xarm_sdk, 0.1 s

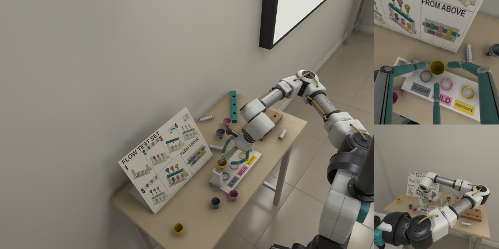R 516 -79 101, 48 13 -87, -20 -95 -25, 60, tips 0 -36 200, 32 18 199, -32 18 199. Base. Camera 107 629 1133, 47 -54 -69, -82 -57 -11
arm.set_servo_cartesian([515.5, -78.6, 101.4, -163.9, -25.7, -19.0])
arm.set_gripper_position(293)
arm.move_thumb(0.0, -36.3, 199.5)
arm.move_index(31.7, 18.4, 199.0)
arm.move_middle(-31.7, 18.4, 199.0)
base.move(0.0, 0.0, 0.0)

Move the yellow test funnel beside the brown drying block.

arm.set_servo_cartesian([525.5, -75.8, 81.4, -163.9, -25.7, -19.1])
arm.set_gripper_position(297)
arm.move_thumb(0.0, -36.6, 199.6)
arm.move_index(32.3, 18.8, 199.1)
arm.move_middle(-32.3, 18.8, 199.1)
base.move(0.0, 0.1, 0.0)
